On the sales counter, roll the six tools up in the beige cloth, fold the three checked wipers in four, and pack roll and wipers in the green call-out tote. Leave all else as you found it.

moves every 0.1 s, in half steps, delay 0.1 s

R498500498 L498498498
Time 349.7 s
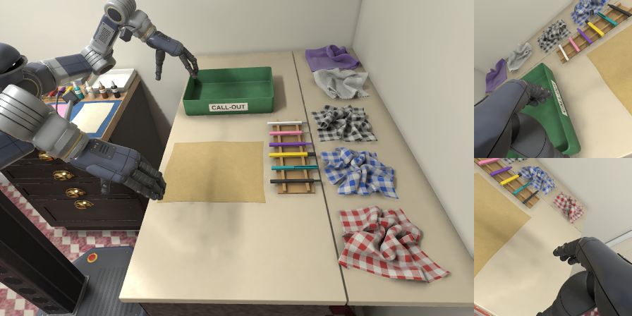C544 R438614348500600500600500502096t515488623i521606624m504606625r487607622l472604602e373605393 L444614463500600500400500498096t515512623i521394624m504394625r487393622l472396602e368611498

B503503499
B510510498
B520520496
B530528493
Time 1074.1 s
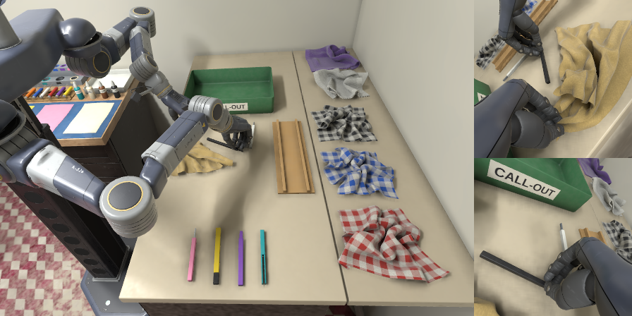C544 R487657426500600500559501581000t515543623i520555625m504555625r487551622l472553609e442610332 L444658450499600500408499538000t516460625i521448626m506451626r488453622l472451609e404596536

R492504512500504500500
R494504508
R494504504
hold
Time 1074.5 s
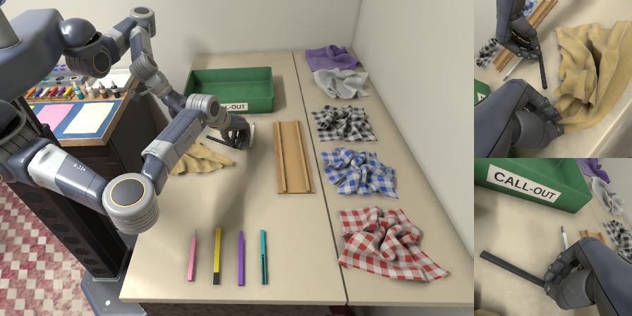C544 R486657428500600500561500579000t515543623i520555625m504555625r487551622l472553609e442610334 L444658450499600500408499538000t516460625i521448626m506451626r488453622l472451609e404596536

hold
hold
R498496498t501501500i500499500m500499500
R496492498t500499500i500499500m500499500
R494484496t500498500i500502500m500502500r500502500l500502500
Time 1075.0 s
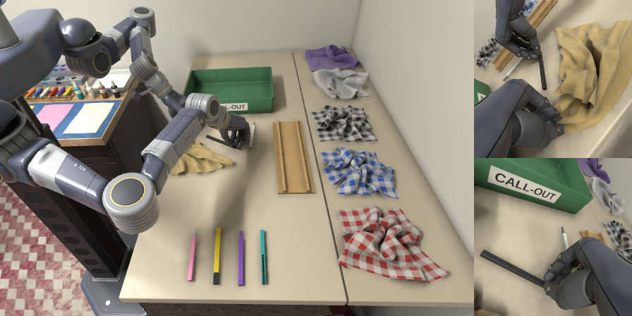C544 R485656428500600499561501580000t515543623i520555625m504554624r487551622l472553609e443610334 L444658450499600500408499538000t516460625i521448626m506451626r488453622l472451609e404596536

R492476492500502500500t500489501i500510500m500510500r500514500l500512500
R483472483500506500500t500483501i500515500m500514500r500519500l499515500
R473472473500510500500m500513501l500512500
R461474462500514498500t500490501l500509500
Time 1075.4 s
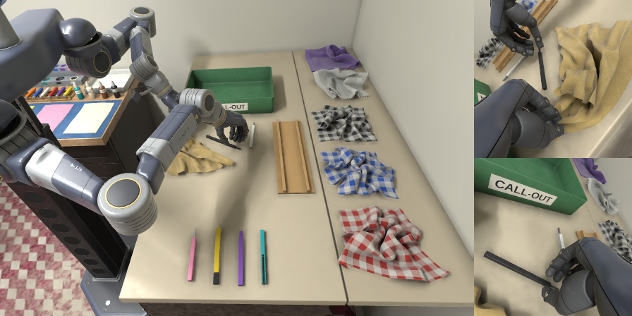C544 R483651426500600500563501578020t515531624i520566625m504565624r487566622l472565609e442608332 L444658450499600500408499538000t516460625i521448626m506451626r488453622l472451609e404596536

R452478454500518500500r500503500l501507500e478482451
R442484448500520500500t500498500
R438486444500522500500t500499500
R438488444500522500500
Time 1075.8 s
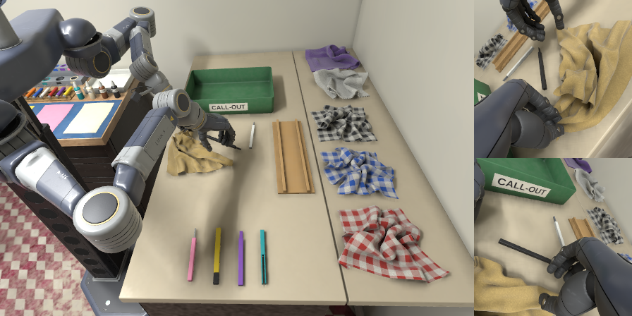C544 R472647415501600500574500568031t515524624i520570625m504570625r487571622l473573609e437605322 L444658450499600500408499538000t516460625i521448626m506451626r488453622l472451609e404596536

R440488448498522502500
R442492456498522502500
R443498464500520500500e479492477
R447504474500518500500e486492487
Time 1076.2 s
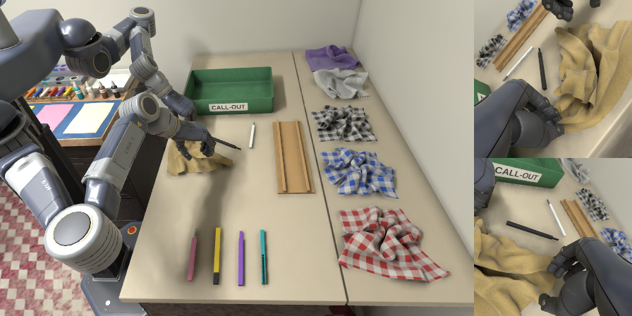C544 R457645403501600500585499553032t515523624i520570625m504570625r487571622l473573609e429604311 L444658449499600500408499538000t516460625i521448626m506451626r488453622l472451609e404596536

R449508484498518502500
R450512490498518502500
R452512494500518502500
R458512496500514502500
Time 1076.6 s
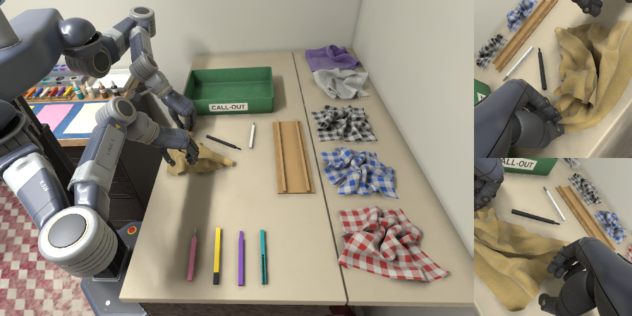C544 R446647401500600500592500540032t515523624i520570625m504570625r487571622l473573609e430604312 L444658449499600500408499538000t516460625i521448626m506451626r488453622l472451609e404596536

R464510497498512500500
R474506497498508500500
R484504497500506502500e506494506
R490502498
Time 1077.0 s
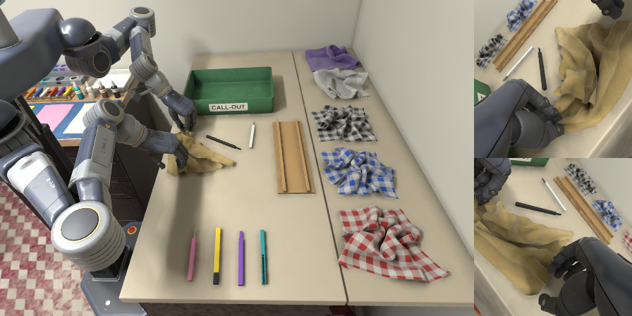C544 R441649400500600499594501534032t515523624i520570625m504570625r487571622l473573609e432605314 L444658449499600500408499538000t516460625i521448626m506451626r488453622l472451609e404596536

R496500500500500500500
hold
hold
R496502500500496500500t500503500i501498501m500497500r500497500l500497500
R494508502500494500500t501508499i500498500m500498500
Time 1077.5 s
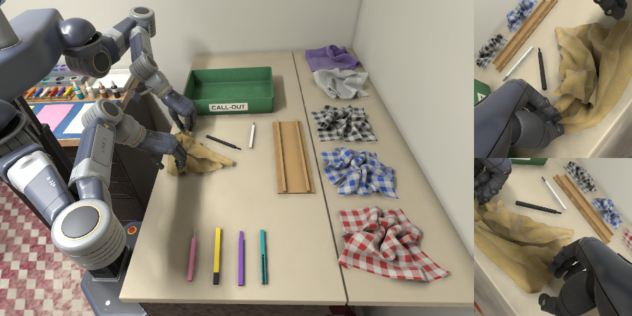C544 R440649400499600499594501533032t515523624i520570625m504570625r487571622l473573609e432604314 L444658449499600500408499538000t516460625i521448626m506451626r488453622l472451609e404596536

R492514504500492500500t500502500m500498500
R492516504500488500500t501509498i500495499m500497499
R492520504500488500500t500498500i500499500m500499500
R492522504500492500500
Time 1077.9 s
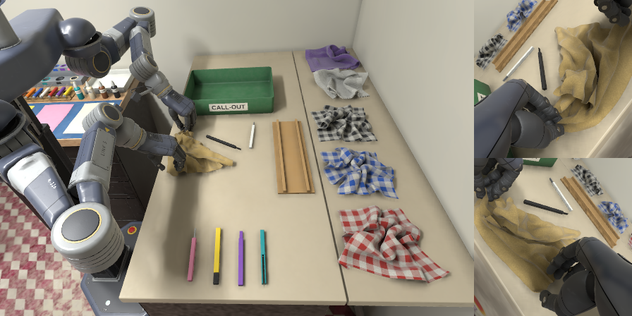C544 R439652401499600499591501540021t515530623i521566625m504567625r487568622l473570609e431606313 L444658449499600500408499538000t516460625i521448626m506451626r488453622l472451609e404596536

R494520502500496500500
R498516500
R498512500
R498508500
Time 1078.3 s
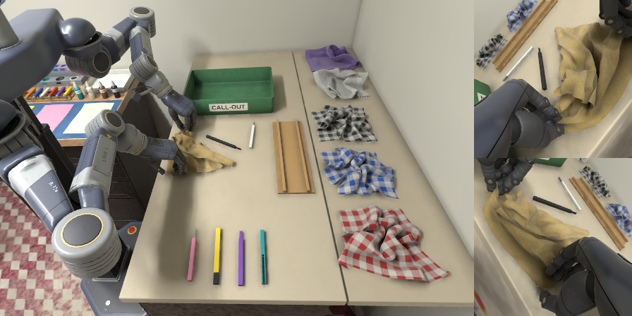C544 R438656401499600499590501543025t515527624i521567625m504567625r487568622l473570609e430608313 L444658449499600500408499538000t516460625i521448626m506451626r488453622l472451609e404596536

hold
hold
hold
Rt500503500i500496500m500495500r500495500l500495500
hold
